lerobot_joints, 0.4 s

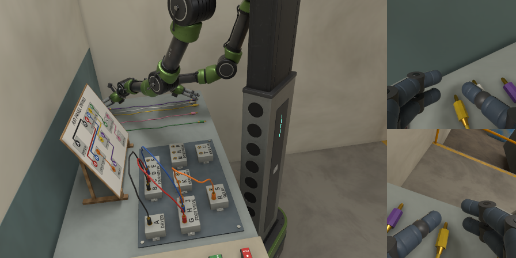R joints -28 12 71 -46 -103 -155, 401 -180 61, -60 -60 -53, -80 47 37, 23, tips 0 -20 146, 12 19 147, -12 20 147. L joints -10 27 49 3 -26 90, 775 186 62, 67 52 -53, 36 -85 -38, 23, tips 0 20 145, 12 -19 147, -12 -19 147. Torso joints 724. Base. Camera -531 1032 822, 52 -66 -54, -81 -59 -6
{"right_j1.pos": -27.7, "right_j2.pos": 11.7, "right_j3.pos": 71.3, "right_j4.pos": -45.9, "right_j5.pos": -103.1, "right_j6.pos": -154.6, "right_grip.pos": 18, "right_thumb_x.pos": 0.0, "right_thumb_y.pos": -20.3, "right_thumb_z.pos": 145.5, "right_index_x.pos": 11.5, "right_index_y.pos": 19.4, "right_index_z.pos": 146.8, "right_middle_x.pos": -11.5, "right_middle_y.pos": 19.6, "right_middle_z.pos": 146.8, "left_j1.pos": -9.9, "left_j2.pos": 26.6, "left_j3.pos": 49.3, "left_j4.pos": 2.9, "left_j5.pos": -26.1, "left_j6.pos": 90.0, "left_grip.pos": 18, "left_thumb_x.pos": 0.0, "left_thumb_y.pos": 20.5, "left_thumb_z.pos": 145.4, "left_index_x.pos": 11.5, "left_index_y.pos": -19.3, "left_index_z.pos": 146.9, "left_middle_x.pos": -11.5, "left_middle_y.pos": -19.2, "left_middle_z.pos": 146.8, "t1.pos": 723.7, "forward.pos": 0.0, "left.pos": 0.0, "turn_left.pos": 0.0}

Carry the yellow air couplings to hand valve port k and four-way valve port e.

{"right_j1.pos": -28.5, "right_j2.pos": 15.8, "right_j3.pos": 59.1, "right_j4.pos": -44.8, "right_j5.pos": -97.8, "right_j6.pos": -148.7, "right_grip.pos": 18, "right_thumb_x.pos": 0.0, "right_thumb_y.pos": -20.2, "right_thumb_z.pos": 145.6, "right_index_x.pos": 11.5, "right_index_y.pos": 19.2, "right_index_z.pos": 146.9, "right_middle_x.pos": -11.5, "right_middle_y.pos": 19.5, "right_middle_z.pos": 146.8, "left_j1.pos": -10.5, "left_j2.pos": 28.0, "left_j3.pos": 40.2, "left_j4.pos": 6.2, "left_j5.pos": -18.5, "left_j6.pos": 86.3, "left_grip.pos": 18, "left_thumb_x.pos": 0.0, "left_thumb_y.pos": 21.3, "left_thumb_z.pos": 145.6, "left_index_x.pos": 11.5, "left_index_y.pos": -20.0, "left_index_z.pos": 147.0, "left_middle_x.pos": -11.5, "left_middle_y.pos": -18.9, "left_middle_z.pos": 146.7, "t1.pos": 723.7, "forward.pos": -0.1, "left.pos": 0.0, "turn_left.pos": 0.0}
